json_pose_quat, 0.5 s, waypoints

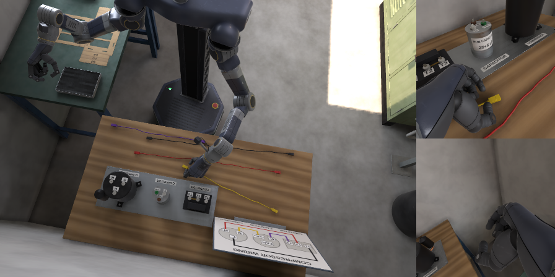R 499 -362 346, 51 57 -64, 74 -67 0, 13, tips 17 27 107, 18 67 108, 6 44 74, -10 40 66, -21 39 59. L 551 238 24, -5 -47 -88, -99 11 0, 13, tips 17 -27 106, 17 -66 108, 6 -44 74, -10 -40 66, -21 -39 60. Base. Camera 823 381 1360, -31 -8 -95, -37 93 5
{"right": {"position": [0.499, -0.362, 0.346], "rotation": [0.171, -0.828, -0.369, -0.386], "gripper": 0.013, "thumb": [0.017, 0.027, 0.107], "index": [0.018, 0.067, 0.108], "middle": [0.006, 0.044, 0.074], "ring": [-0.010, 0.040, 0.066], "little": [-0.021, 0.039, 0.059]}, "left": {"position": [0.551, 0.238, 0.024], "rotation": [0.183, 0.648, -0.721, 0.162], "gripper": 0.013, "thumb": [0.017, -0.027, 0.106], "index": [0.017, -0.066, 0.108], "middle": [0.006, -0.044, 0.074], "ring": [-0.010, -0.040, 0.066], "little": [-0.021, -0.039, 0.060]}, "base": [0.000, 0.000, 0.000]}

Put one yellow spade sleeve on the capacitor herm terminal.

{"right": {"position": [0.499, -0.361, 0.346], "rotation": [0.171, -0.828, -0.369, -0.385]}, "left": {"position": [0.552, 0.227, 0.000], "rotation": [0.179, 0.657, -0.713, 0.168]}}
